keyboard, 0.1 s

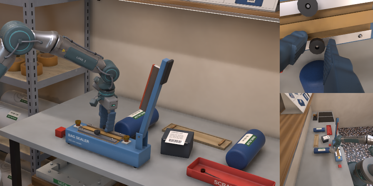R -117 759 1666, -6 99 10, -54 -12 84, 32. Base. Camera 854, 1 34 94, 100 -4 0

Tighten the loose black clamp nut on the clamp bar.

> a2 f1 s3 q13
